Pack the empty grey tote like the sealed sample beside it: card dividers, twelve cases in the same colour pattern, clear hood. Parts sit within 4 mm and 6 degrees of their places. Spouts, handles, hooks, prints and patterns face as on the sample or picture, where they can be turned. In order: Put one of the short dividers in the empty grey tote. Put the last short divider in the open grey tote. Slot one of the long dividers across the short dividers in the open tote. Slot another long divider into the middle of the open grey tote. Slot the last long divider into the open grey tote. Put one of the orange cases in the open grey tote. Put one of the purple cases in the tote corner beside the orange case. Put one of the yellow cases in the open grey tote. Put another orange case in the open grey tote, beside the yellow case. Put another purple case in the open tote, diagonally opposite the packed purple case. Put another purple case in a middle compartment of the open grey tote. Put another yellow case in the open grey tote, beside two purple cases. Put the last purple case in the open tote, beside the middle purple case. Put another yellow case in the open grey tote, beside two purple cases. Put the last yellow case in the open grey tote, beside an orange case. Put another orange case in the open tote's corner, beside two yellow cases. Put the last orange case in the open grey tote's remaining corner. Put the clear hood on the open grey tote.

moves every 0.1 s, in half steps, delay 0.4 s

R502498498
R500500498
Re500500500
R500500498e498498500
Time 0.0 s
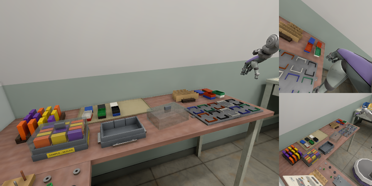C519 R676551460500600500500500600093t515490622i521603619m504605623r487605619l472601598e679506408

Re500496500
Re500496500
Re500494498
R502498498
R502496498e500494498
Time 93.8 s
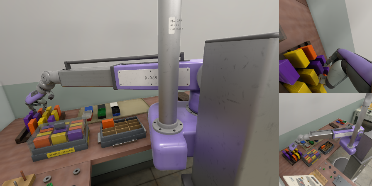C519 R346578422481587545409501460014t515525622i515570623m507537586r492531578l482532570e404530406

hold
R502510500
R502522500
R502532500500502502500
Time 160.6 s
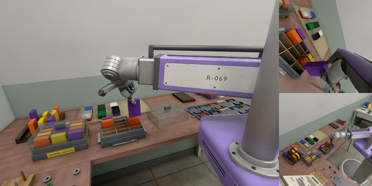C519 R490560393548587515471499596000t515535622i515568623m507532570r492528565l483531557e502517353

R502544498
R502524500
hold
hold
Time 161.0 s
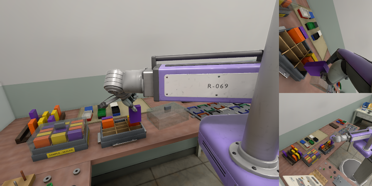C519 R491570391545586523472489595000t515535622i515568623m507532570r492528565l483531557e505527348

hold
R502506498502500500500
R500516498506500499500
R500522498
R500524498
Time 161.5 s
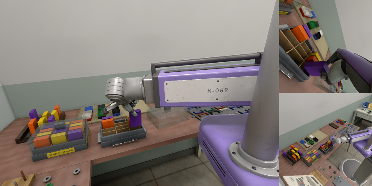C519 R491574391544587523472489595000t515535622i515568623m507532570r492528565l483531557e505529348

R502532500
R502538500
R502540502
R500538502498500500500
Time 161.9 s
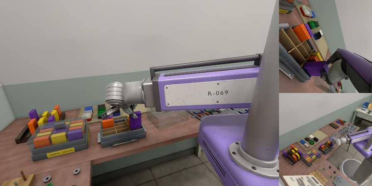C519 R491577391545586526472486595000t515535622i515568623m507532570r492528565l483531557e504533347

R499530504496500499500
R499524506492500499500t500508498i501492499r500501499
R501514504t500503499i500497499r500500499
R502508502t500499500i500501500r500499500
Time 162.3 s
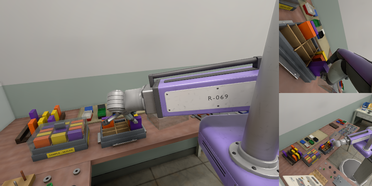C519 R491585391545586526472486595000t515535622i515568623m507532570r492528565l483531557e504539347

R504502499r500499500
R505500497t500499500i500501500
Ri500501500
R503500496t500497500i500503500
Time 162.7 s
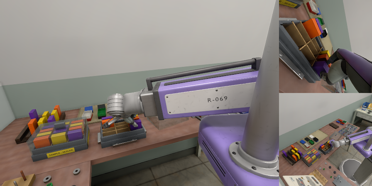C519 R491589392546586523472490595001t515534622i515569623m507532570r492528565l483531557e503542349

Rt500496500i500504500
Ri500502500
Rt500496500i500501500m500500504r500500502l500500503
Rt500494500m500501506r499502508l500500505
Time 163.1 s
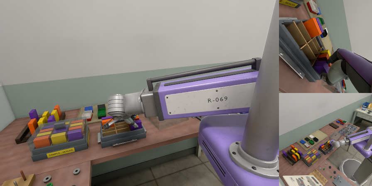C519 R491589391546586523472490595004t515533622i515571623m507532570r492528565l483531557e504542348

Ri500499500m500503509r499502507l499501510
R502484500498498500500t500497500i500498500m500503508r499501505l499501506
R502460500i500497500m500501505r500501503
R487440502500490500500m500501503r500501503l500501502
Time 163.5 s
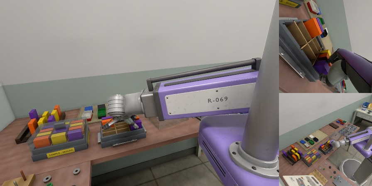C519 R491589391546586523472490595010t515527622i515573623m507532573r492528568l483531559e504542348

R460436505500478500500m500501503r500501503l500501503
R431446508498466500500m500501503r500502503l500501505
R408464511498458500500m499501503
R400480512498456500500m499501503l500500501
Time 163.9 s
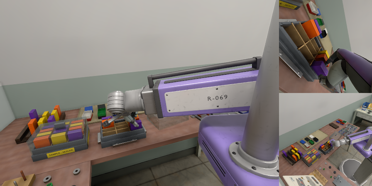C519 R490583391545586523470491595013t515525622i515571623m507534581r492530574l482532566e504537348

R396488511498456500500l500500501
R400490512498456500500m500501502
R404492511498456500500
R406492511498454500500m500500501
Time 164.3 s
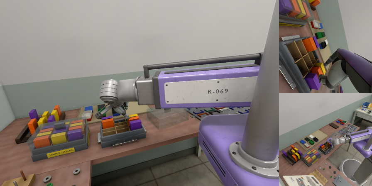C519 R474575393539586532447492585014t515525622i515570623m506536584r492532578l482533570e497530349

R408492511498454502500
R408492511498454502500
R408492511498456500500
R408490511498454500500
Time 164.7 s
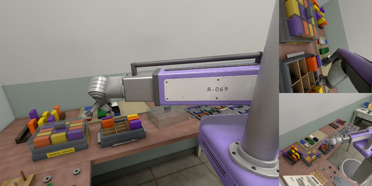C519 R455574395530586541425494566014t515525622i515570623m506537586r492532578l481532570e488529353

R410490512498454500500
R410492512498454500500
R410492512500456500500
R406492513500456500500
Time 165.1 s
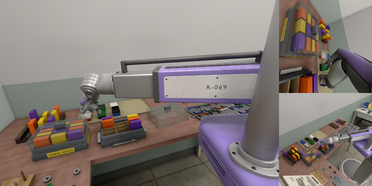C519 R437572397518586547409496542014t515525622i515570623m506536587r492532578l481532570e479527358

R406494513500456500500
R404500515498454500500
R402506514498454500500
R400514514498456500500
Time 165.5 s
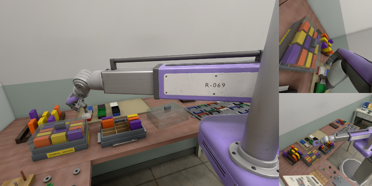C519 R416570400504586550401498511014t515525622i515570623m506536587r492532578l481532570e469525366

R398520513500458500500
R404522515500462500500
R416522513500468500500
R442516507500478500500
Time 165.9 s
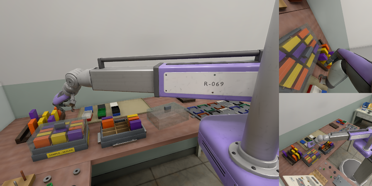C519 R400572402492587549401499485014t515525622i515570623m506536587r492532578l481532570e455525376

R471508503500488500500
R492502500
hold
hold
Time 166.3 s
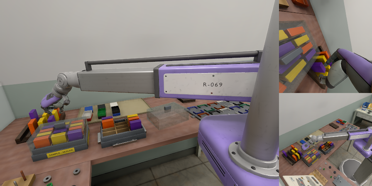C519 R383576404482587547406500465014t515525622i515570623m506536587r492532578l481532570e441529385

hold
hold
B503506500
B509516500
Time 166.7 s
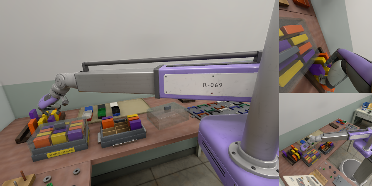C519 R381576404482587547407500463014t515525622i515570623m506536587r492532578l481532570e439529386

R500500502 B516528500
B521538500
B526546500
B530553500
B532557500
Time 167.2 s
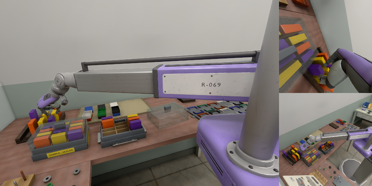C519 R378576406481586547407500463014t515525622i515570623m506536587r492532578l481532570e433529389

B532558500
B531556501
B529553501
B526547500
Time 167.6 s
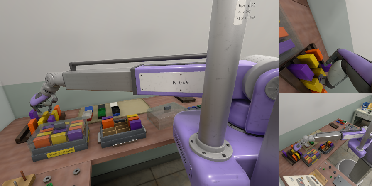C519 R358576418482587547407500463014t515525622i515570623m506536587r492532578l481532570e412529401

B522538499
B516527500
B509516500
hold
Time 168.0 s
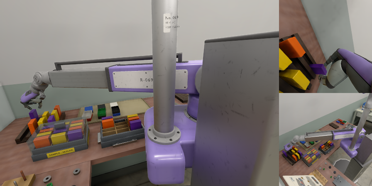C519 R334576430482587546407500463014t515525622i515570623m506536587r492532578l481532570e390529413

hold
hold
hold
hold
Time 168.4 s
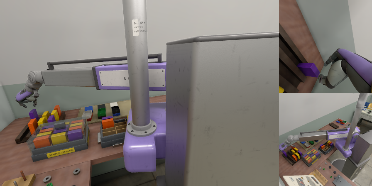C519 R324576437482587546407500463014t515525622i515570623m506536587r492532578l481532570e383529417

hold
hold
R504514501
R504532503
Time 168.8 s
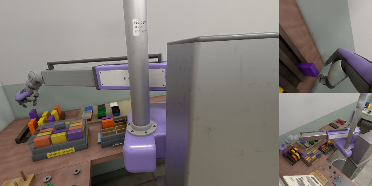C519 R325576436482587547407500463014t515525622i515570623m506536587r492532578l481532570e383529417

R504548503
R504550503t500502500
R504542501t500505500i500497500
R502528500
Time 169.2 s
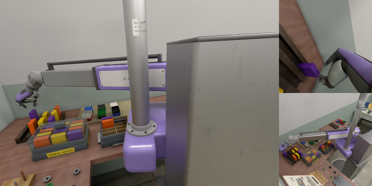C519 R325579436482587546407500463014t515525622i515570623m506536587r492532578l481532570e383532418

R502514500t500505500i500496500
Rt500504500i500496500
Rt500504500i500496499
Rt500500499i500499500
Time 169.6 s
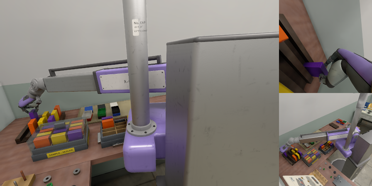C519 R325587437481587547407500463009t515528622i515568623m506536587r492532578l481532570e383539418

Rt501504498i501495499m500500499r500499499l501500500
Rt501509497i501491499m500498496r500499496l501499497
Rt501512496i502488497l502499496
R502490500m501498496r500499496
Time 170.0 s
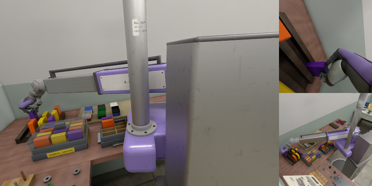C519 R325588437482587547407500463005t515531622i515566623m506536587r492532578l481532570e383540418

R502480500m501498496r500499496l502500496
R502462500i501489498m500498496r500499496l501499496
R502446498m500499496r500499496l501499496
R505426497500506500500m500499496r500499496l501499496
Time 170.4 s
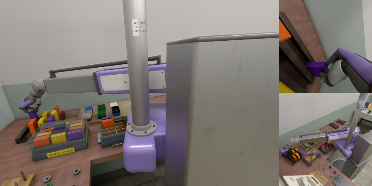C519 R325588437482587547407500463003t515532621i516564622m506534583r492531574l483531567e383539418

R511410494500514500500m500499496r500499496l501500496
R529406487500524500500m500499496r500499496
R556416474500534500500m500499496r500499496l500500498
R578434462500540500500
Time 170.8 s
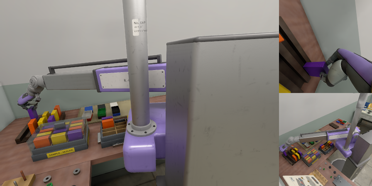C519 R325579437482587547407500464002t515531621i516564622m507533578r492529570l483530561e383532417

R590456456500542500500i501491498m500500497r499500497l500501499
R594472456500542500500
R594482456500542500500
R591486460502542498500m500501498r500501498l501500500
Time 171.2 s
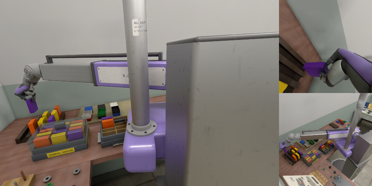C519 R334563432492587549401500483001t515531621i516563622m507532573r492528566l483530558e390518408

R589488460502542498500
R587490459500542498500
R587492461500542500500
R585492461500542498500
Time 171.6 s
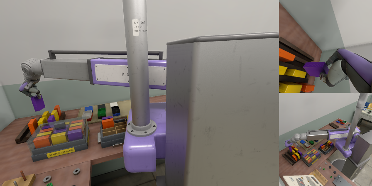C519 R352559425505587549401499510002t515531621i515564622m507532571r492529565l483531557e403515394

R587492461500544498500
R587490461498544498500
R586490463498542498500
R587490461500542498500
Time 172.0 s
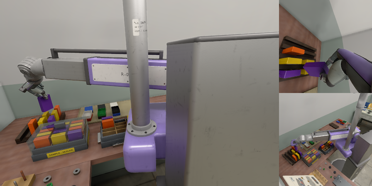C519 R369557417518587547407499537002t515531621i515564622m507533570r492529564l483531556e412514382

R589492462500542498500
R589492460500542498500
R593492460498542498500
R595494459498544498500
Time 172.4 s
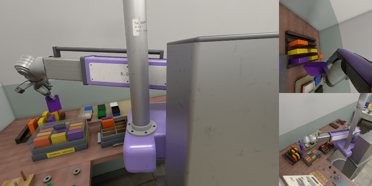C519 R385556410530587540421499561002t515531621i515564622m507533570r492529564l483531556e420512372

R597496459498544498500
R597504459498542498500
R597516461498538498500
R588526464498534498500
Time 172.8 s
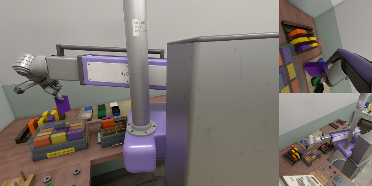C519 R403554402539587530441499580002t515531621i515564622m507533570r492529564l483531556e428511365

R573528469498528498500
R551524479498520498500
R527514489
R511504496500504498500
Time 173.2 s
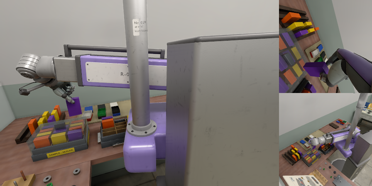C519 R421556394545587519463499593002t515531621i515564622m507533570r492529564l483531556e437513359

hold
hold
B500499500
B501492500
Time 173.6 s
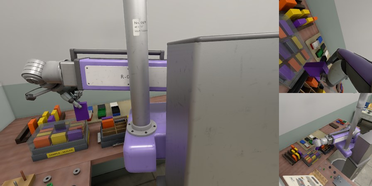C519 R427560391547587515471500596002t515531621i515564622m507533570r492529564l483531556e440516358

B503479500
B505463500
R507496503 B507451499
B508443499
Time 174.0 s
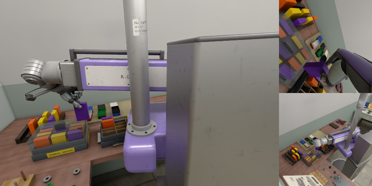C519 R428560391548586515471499596002t515531621i515564622m507533570r492529564l483531556e441516358

B508440499
B507443500
B507449499
B506460499
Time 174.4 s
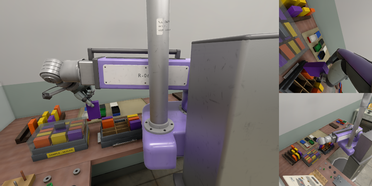C519 R448559394548587515472499596002t515531621i515564622m507533570r492529564l483531556e460516361

B504474500
hold
hold
hold
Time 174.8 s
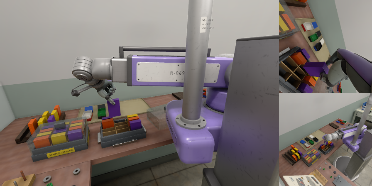C519 R469559397548587515472499596002t515531621i515564622m507533570r492529564l483531556e481516364

hold
hold
R508512500
R511530496
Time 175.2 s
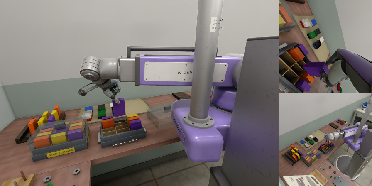C519 R471560397548587515472500596002t515531621i515564622m507533570r492529564l483531556e483516364

R511548496
R509556498
R504554501
R502542500t502511497i501489498
